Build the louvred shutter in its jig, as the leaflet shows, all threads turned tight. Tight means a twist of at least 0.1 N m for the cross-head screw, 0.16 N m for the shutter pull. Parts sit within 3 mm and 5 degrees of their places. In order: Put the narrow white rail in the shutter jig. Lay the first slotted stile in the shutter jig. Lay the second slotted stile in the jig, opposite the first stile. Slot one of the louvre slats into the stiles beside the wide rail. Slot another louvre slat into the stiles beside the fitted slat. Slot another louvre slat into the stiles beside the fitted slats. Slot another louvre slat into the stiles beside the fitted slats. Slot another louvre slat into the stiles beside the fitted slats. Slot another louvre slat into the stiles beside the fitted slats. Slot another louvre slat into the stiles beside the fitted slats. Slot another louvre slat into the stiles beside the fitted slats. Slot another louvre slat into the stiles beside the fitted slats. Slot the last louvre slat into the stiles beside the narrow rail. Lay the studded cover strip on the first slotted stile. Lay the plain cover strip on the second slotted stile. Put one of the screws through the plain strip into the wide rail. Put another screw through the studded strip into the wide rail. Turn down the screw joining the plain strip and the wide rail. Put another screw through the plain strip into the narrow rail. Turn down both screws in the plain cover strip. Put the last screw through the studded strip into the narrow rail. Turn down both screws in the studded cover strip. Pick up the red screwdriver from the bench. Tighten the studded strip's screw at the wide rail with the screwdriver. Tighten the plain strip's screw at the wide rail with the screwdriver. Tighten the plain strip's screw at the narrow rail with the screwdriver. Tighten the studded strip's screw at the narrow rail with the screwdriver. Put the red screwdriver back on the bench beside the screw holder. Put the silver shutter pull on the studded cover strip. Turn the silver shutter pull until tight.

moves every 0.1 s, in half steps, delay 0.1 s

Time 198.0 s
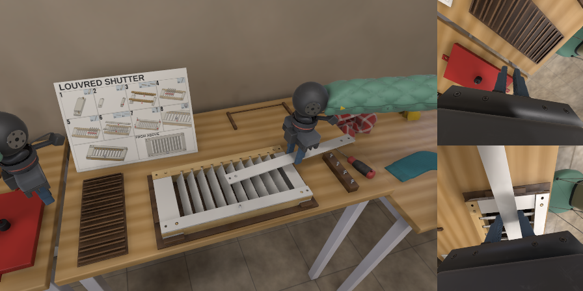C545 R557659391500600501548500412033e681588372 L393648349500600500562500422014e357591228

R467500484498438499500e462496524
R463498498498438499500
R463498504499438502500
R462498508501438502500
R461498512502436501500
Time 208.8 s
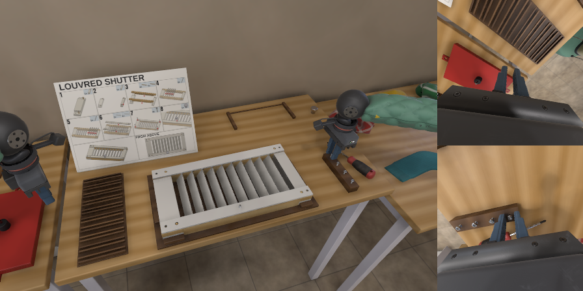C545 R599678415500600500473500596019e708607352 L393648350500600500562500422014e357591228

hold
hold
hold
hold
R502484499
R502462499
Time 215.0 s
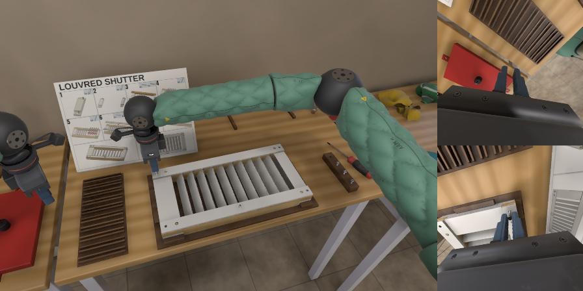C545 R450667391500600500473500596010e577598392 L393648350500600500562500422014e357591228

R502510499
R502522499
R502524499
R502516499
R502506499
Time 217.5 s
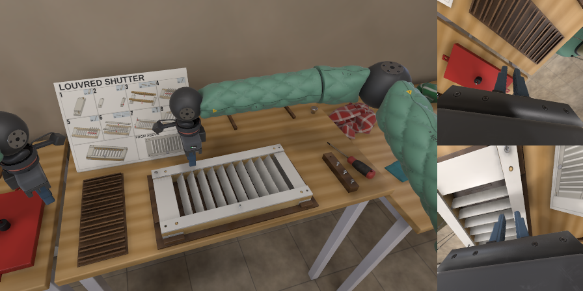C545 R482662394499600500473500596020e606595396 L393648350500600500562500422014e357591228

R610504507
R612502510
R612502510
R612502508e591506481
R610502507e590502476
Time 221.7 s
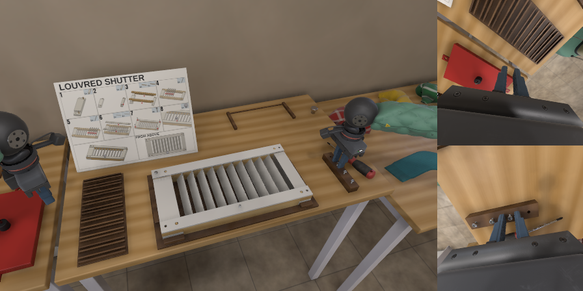C545 R602678405500600500473500596020e713609346 L393648350500600500562500422014e357591228

hold
hold
hold
hold
hold
R502484499
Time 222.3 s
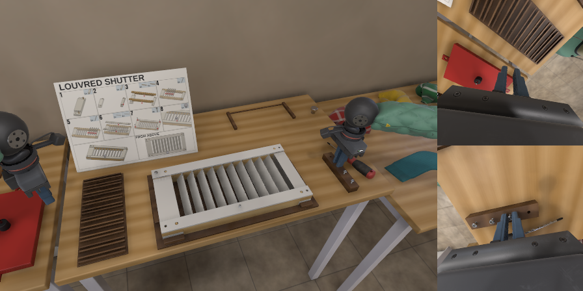C545 R602678405500600500473500596010e713609346 L393648350500600500562500422014e357591228

R502462499
R499438498
R495420496e488474511
R475424486e479472523
R441450472e463474541
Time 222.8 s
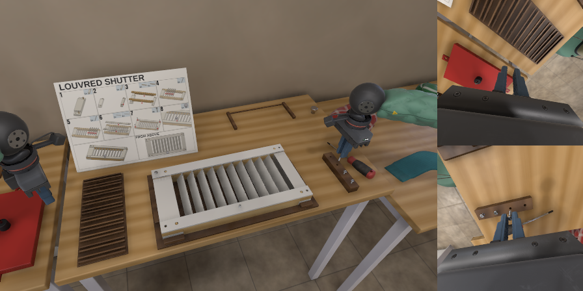C545 R601664405499600500473500596010e713605345 L394648350500600500562500422014e357591228

R414476460
R400488456
R395496453
R396498451e420484573
R398498451e415480571
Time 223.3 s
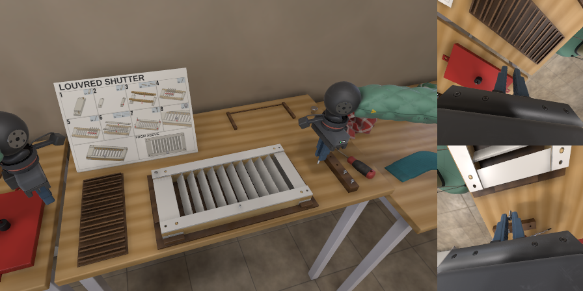C545 R577660394500600500473500596010e701600359 L393648350500600500562500422014e357591228

R399498452e409486569
R398500451e408490567
R399498454e398490564
R401498454500500500500e399490560
R399498454e391492558
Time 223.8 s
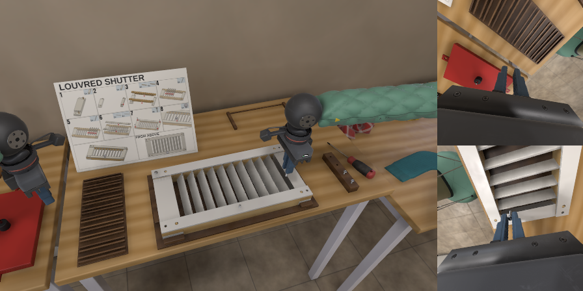C545 R549660382500600500473500596010e677595376 L393648350500600500562500422014e357591228

R401498454e391492551
R401498454e387492546
R399498452e379494542
R400496452e377498537
R398496451e378496531
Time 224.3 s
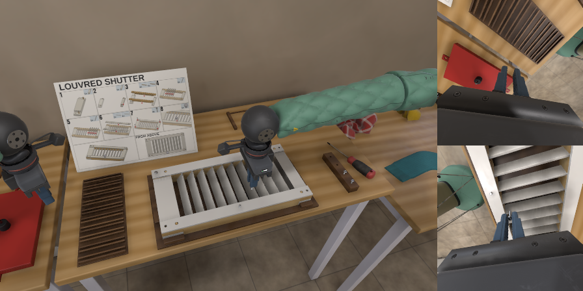C545 R518660369501600500473500596010e641591391 L393648350500600500562500422014e357591228

R399498454e378498525
R401498454e378502518
R401498454e380500513
R400498452
R398496451
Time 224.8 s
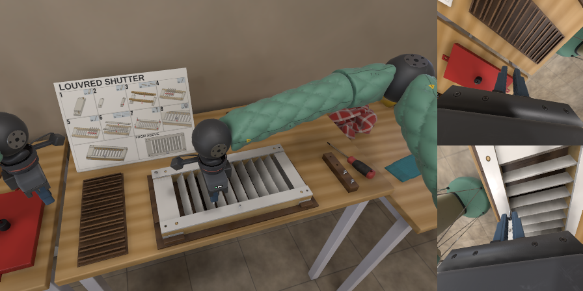C545 R493660358500600499473501596010e616590394 L393648350500600500562500422014e357591228

R403498455
R407498456
R418500461
R434502468
R454508478
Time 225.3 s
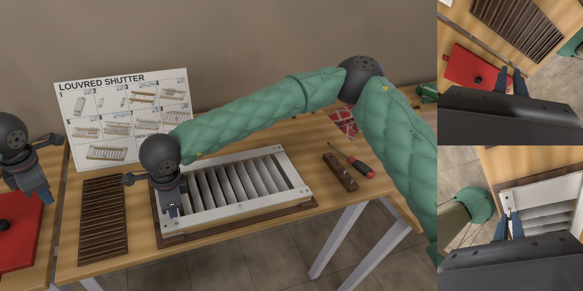C545 R468660346501600499473501596010e586590393 L393648350500600500562500422014e357591228

R478514489
R495514496
R502506499
hold
R503498497
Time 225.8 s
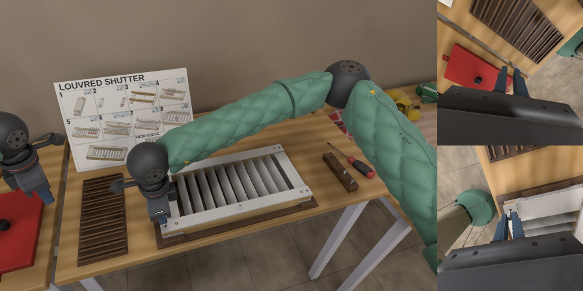C545 R463664344500600500473500596010e579592392 L393648350500600500562500422014e357590228

hold
hold
hold
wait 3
R504496499
Re492498498
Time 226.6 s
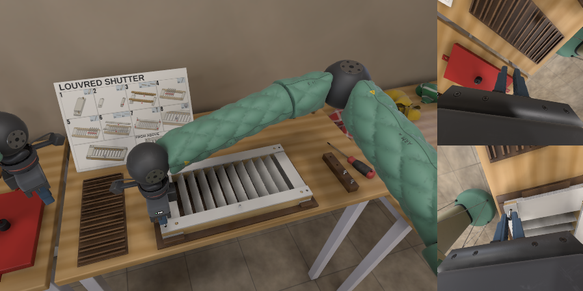C545 R463664344500600500473500596010e579592392 L393648350500600500562500422014e357590228

hold
hold
hold
R502506501
R502514501
R502516499
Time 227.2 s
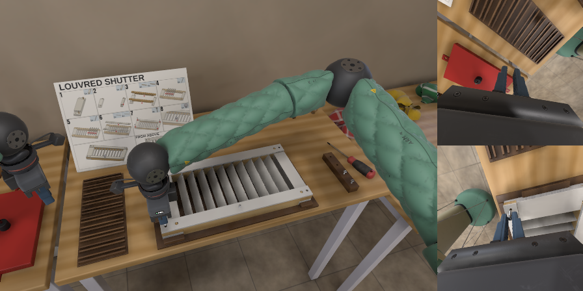C545 R463664344500600500473500596010e579591392 L393648350500600500562500422014e357590228

R502510499
R502504499
hold
hold
R502510499
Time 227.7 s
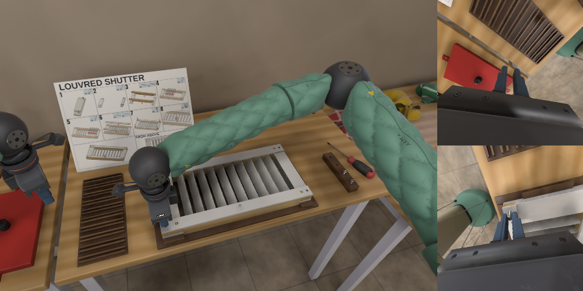C545 R463667345500600500473500596010e579593392 L393648350500600500562500422014e357590228

R502522499
R502526499
R502518499
R502508499
hold
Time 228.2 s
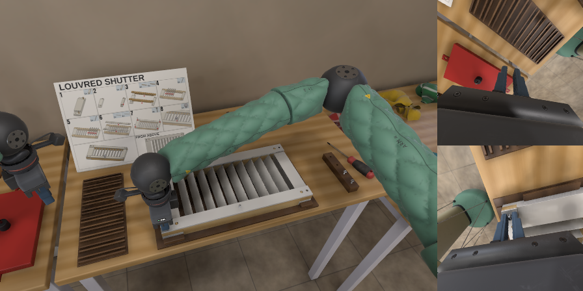C545 R463672345500600499473501596010e578596393 L393648350500600500562500422014e357590228

hold
R502496499502500501510
hold
hold
hold
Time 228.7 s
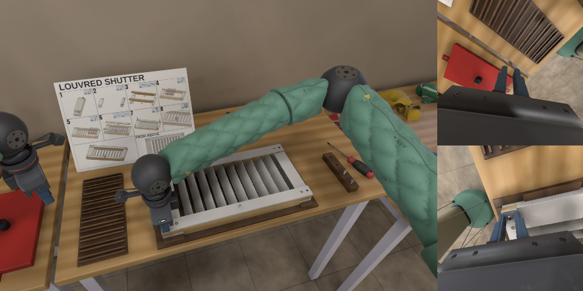C545 R463673345500600500473500596020e578596393 L393648350500600500562500422014e357590228

R502484499
R502464499
R515450505500494500500
R538446511500484500500
R567458522500474500500
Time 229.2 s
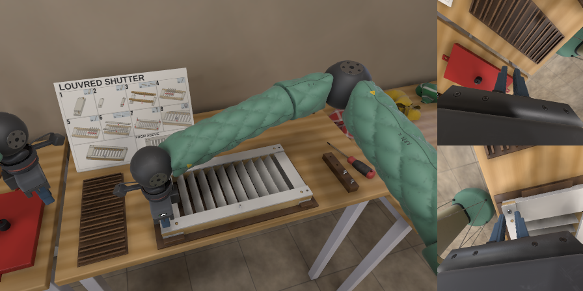C545 R465665345500600500470500595020e580593392 L393648350500600500562500422014e357590228

R592480529500466500500
R604498535498460499500
R606502537498458499500e606514508
R604502537500458500500
R603502534500458500500
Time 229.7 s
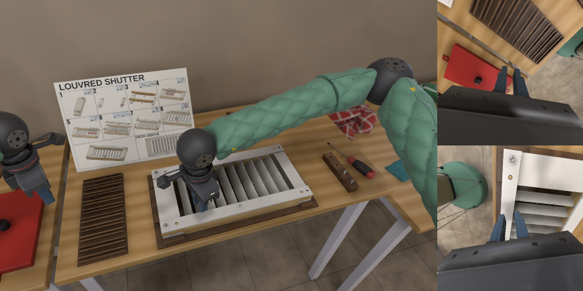C545 R490662354499600500440500580020e606592395 L394648350500600500562500422014e357590228

R608502536500456500500 L510498503
R608500536500456500500e612518487 L527502516500502500500
R608502536501456498500e608512482 L547506531500504500500
R606502535501458498500e609510476 L562508543500506500500
R606502537500458500500e609518469 L573512550500508500500
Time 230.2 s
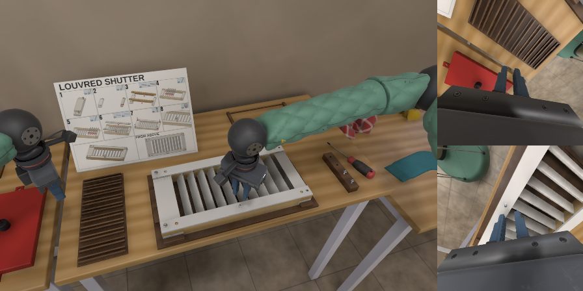C545 R521663365500600500411500546020e644596391 L402650356500600500560500420014e358586237

R606500537500456500500e613518464 L580514555500508500500
R608500536501456498500e610518459 L586514556500508500500
R606502535501456498500e603520455 L586516556500510500500
R604502535500458500500e603520449 L583514558502510501500
R604502535500458500500e595518445 L581514557502508501500
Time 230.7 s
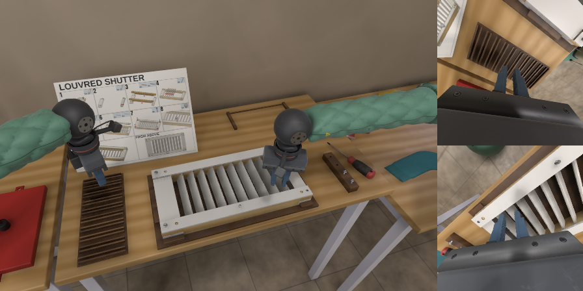C545 R546664374500600500401500511020e669599381 L421654370500600499554500416014e363579256

R608500536500456500500e595518438 L585514558500508500500
R606500535501456498500e591516437 L586514556500508500500
R606502535501458498500e584514435 L580514555500508500500
R606502535500458500500 L573516549501508498500
R602500536500458500500 L557518540502506499505
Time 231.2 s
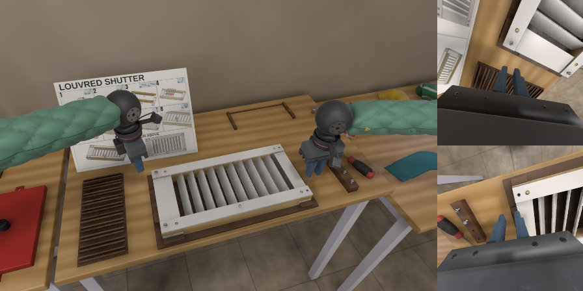C545 R575665385500600500404500472020e696603363 L443659385500600499548499412014e373574281

R596500534501458498500 L540526526502504501500
R589500530501462498500 L523530515502502501508e521510544
R582500526501466498500 L507530504e512512529
R569506522500472500500 L500518500
R549516517500478500500
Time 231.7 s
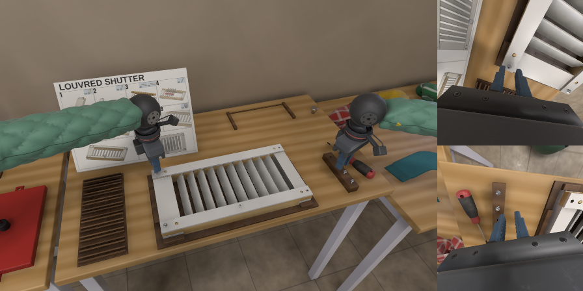C545 R599666393500600499419500441020e714607344 L451666391499600500546500411022e378575293

R531524509501486498503
R512526501501494498500
R502520499
hold
hold
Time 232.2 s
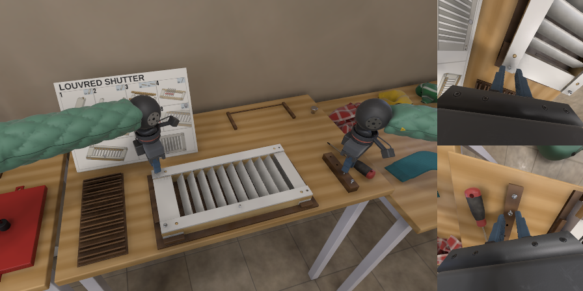C545 R605673395500600499425500434023e718610339 L451667391500600500545500411022e378576293

R499496498
hold
L499498498
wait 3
R497496497
R495496496 L495498496
R495496496
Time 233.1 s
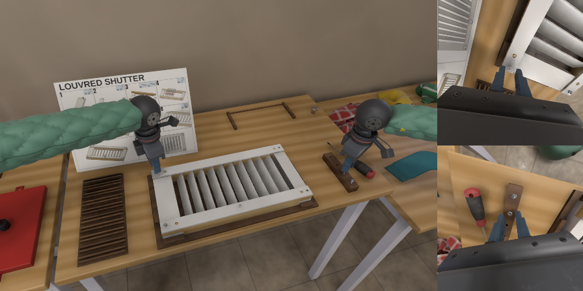C545 R605673395500600499425500434023e718610340 L451667391500600500545500411022e378576293

hold
L499498498
hold
R499498498502500501497
R499506498502500501497e493496508 L499510498
R501518498 L499522498498500499497
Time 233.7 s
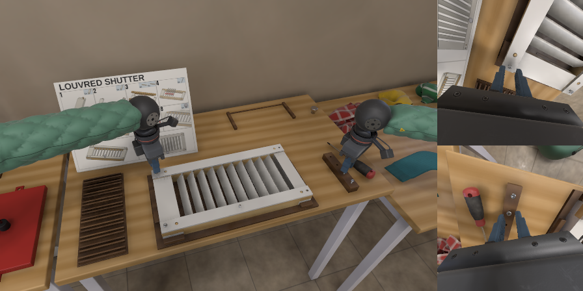C545 R605673395500600500425500434023e718610340 L451667391500600500545501411022e378576293

R500522500 L499526498
R500520500 L498522499
L499512498
R499500498
hold
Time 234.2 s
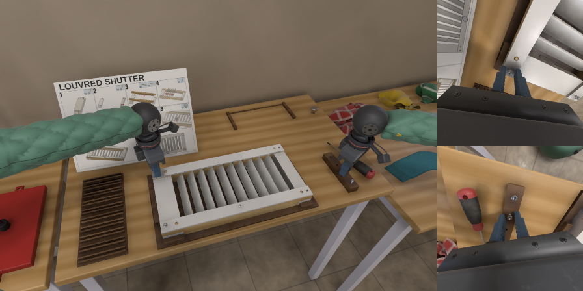C545 R605678396500600500425500434020e718611340 L451673391500600499545499411019e378579294

hold
hold
hold
R499496498500500500480 L499498498501502498481
L499498498
hold
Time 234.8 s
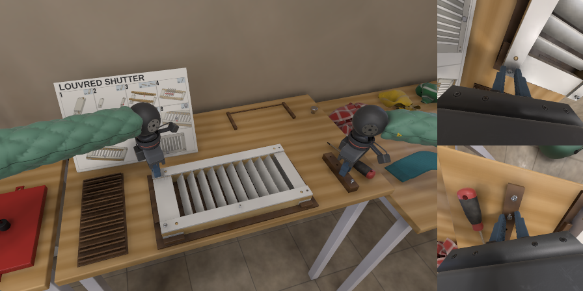C545 R605678396500600500425500434020e718611340 L450673391500600499545499411018e378579294

hold
hold
hold
R499490498 L499498498502516501500
R499472498 L499498498502556501500e505508512
R499450498 L499498498500592500500
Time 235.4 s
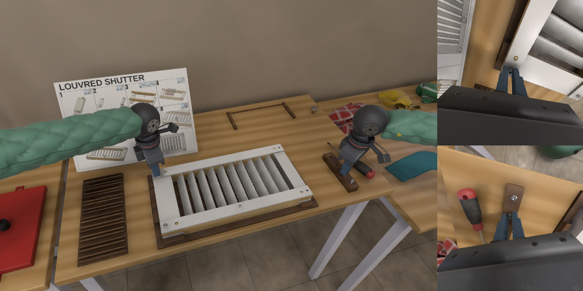C545 R605677396500600500425500434010e718610340 L450673391500600500541500409010e378579294

R499428498 L499498498500606500500e502518513
R487424502500498500500 L499498498500610500500
R462438516500496500500 L499498498500608500500e501518511
R435458529500492500500 L499498498500608500500
R416480538500490500500 L499498498500608500500e502516509
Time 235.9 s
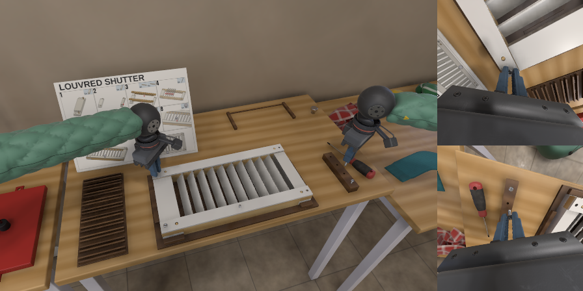C545 R600661398500600500426500433010e712605346 L450673391500600500443500418010e376583294

R406492543500488500500e417484590 L499498498500610500500
R406498543500488500500e414484585 L499498498500608500500
R406498543502488501500e412486580 L500498500500610500500
R407498541502490501500 L499498498500608500500
R409496540502490501500 L499498498500608500500e503518511
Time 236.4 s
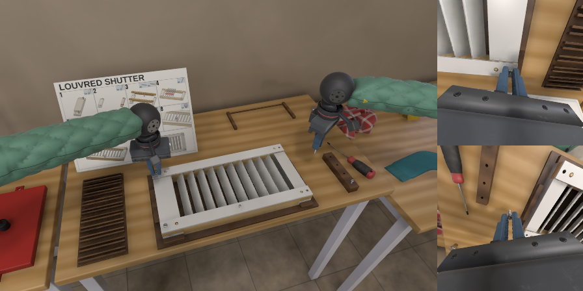C545 R578660409500600499433500426010e696602363 L451673391500600499400500495010e376585294

R417498536502490501500 L499498498500610500500
R428498533502490501500 L501498498500610500500e503516511
R440502526500492500500 L501498498502610501500
R457508519500494500500 L501498498502610501500e502514509
R479514508 L499498498500608500500
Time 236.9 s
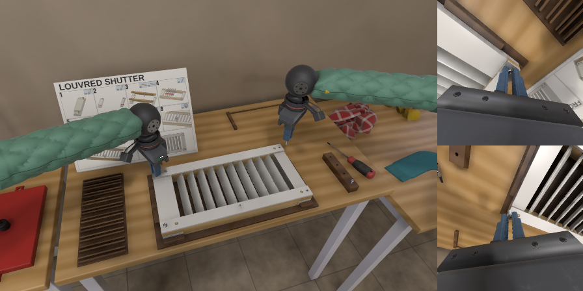C545 R557660419500600500440500420010e676601377 L450673391500600500443500582010e375589293

R493514502 L501498498500610500500e505510512
L501498498500608500500
L501498498500608500500e502514509
L499498496500608500500
L499498496500610500500e505512512
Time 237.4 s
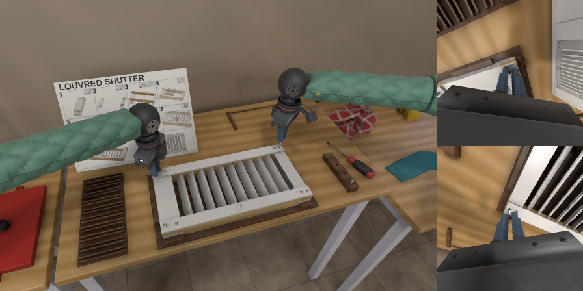C545 R554663420500600500441500419010e674602379 L450673391500600500538500593010e374591293

L501498498500608500500
L501498498500610500500e503516511
L501498498500608500500e505510512
L501498496500608500500
L501498496500608500500e505514512
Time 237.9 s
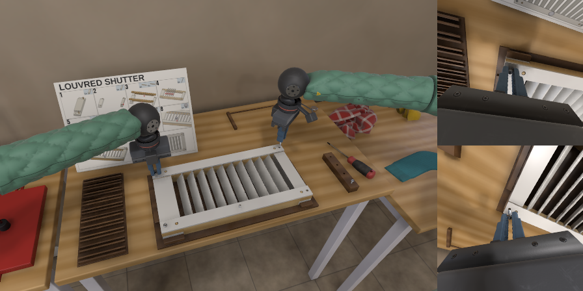C545 R554663420500600500441500419010e674602379 L450673391500600500599500516010e374593293

L501498498500594500500
L501498498500550500500
hold
R501498498
hold
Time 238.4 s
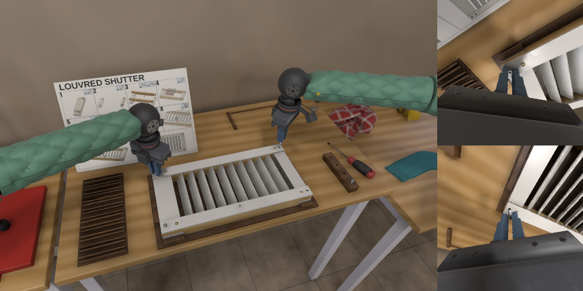C545 R554663420500600500441500419010e674602379 L450673391500600500590500455010e374595293

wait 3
R502498499 L502498499
hold
hold
R501506498
R499514498
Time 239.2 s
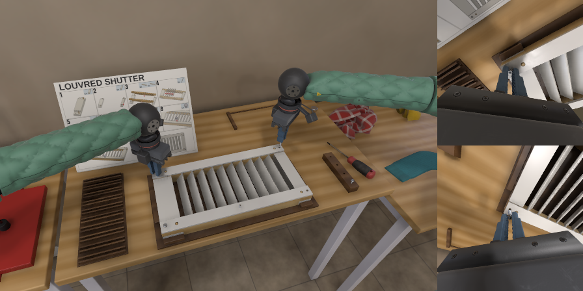C545 R554663420500600500441500419010e674602379 L450673391500600500590500456010e374595293

R499514498
R501510498
hold
hold
hold
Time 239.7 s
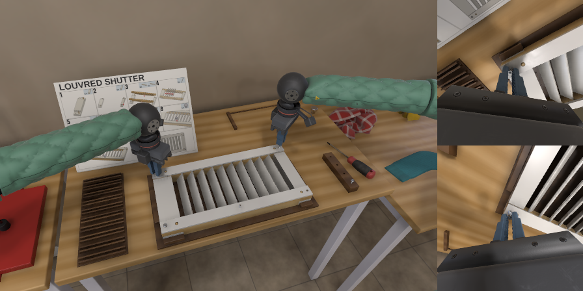C545 R554667420500600500441500419010e674604379 L450673391500600499590500456010e374595293

L501498498500500500510
R501498498
hold
hold
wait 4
R501504498e488502507 L501498496502476501500
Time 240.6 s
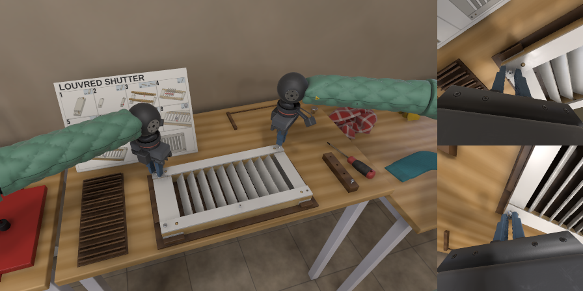C545 R554667420500600500441500419010e674604379 L451673391500600499590500456020e374595293

R501518498e490508505 L501498498502432501500e507498512
R502524499e492514506 L501496498501402498500
R502524499 L501496498501392498500
R502514501502524501500 L501498498500390500500e507500512
R501506498502566501500 L501498498500390500500
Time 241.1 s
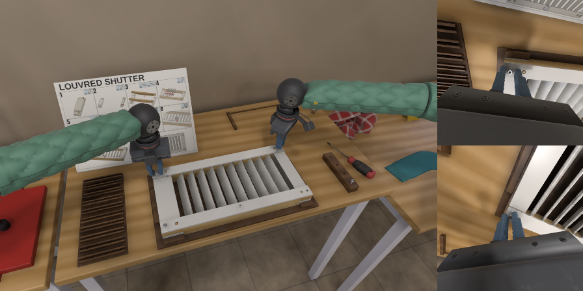C545 R554672421500600500439500420010e674605379 L451673391501600500596499526020e374594293

R501506498500596500500 L501496498500390500500e510496515
R501506498498606499500 L501498498500390500500e509494513
R502506499500610500500 L502496501500390500500
R503506497500612500500e492504506 L501498498500390500500e509496513
R503506497500612500500 L501498498500388500500
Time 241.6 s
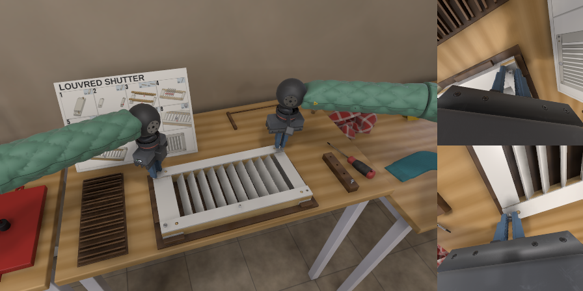C545 R554672421500600501400500497010e673605379 L451673391500600500529500596020e374591293

R501506496500610500500 L501496498500388500500e507492510
R501504496500610500500e488504507 L501496498500390500500
R501504498500610500500 L502496501500390500500
R502504499500608500500e490502505 L502498499500390500500e510496515
R501498498500608500500 L501496498500390500500
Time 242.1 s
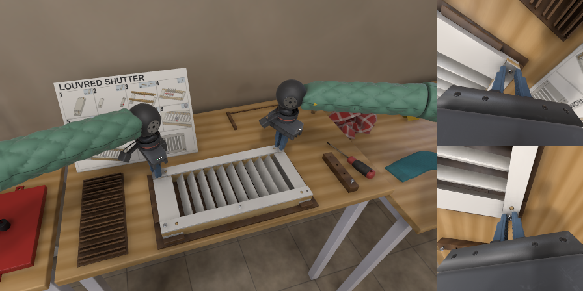C545 R554673421501600500444500583010e673604379 L451673391500600500433500575020e375589293

R501496498500610500500 L501496496500388500500e509494513
R501496498502608501500 L501498496500392500500
R501496498502610501500e490500505 L501496498500390500500e509492513
R501496496500608500500 L501496498501390498500
R501496496500608500500 L501496498500388500500e509494513
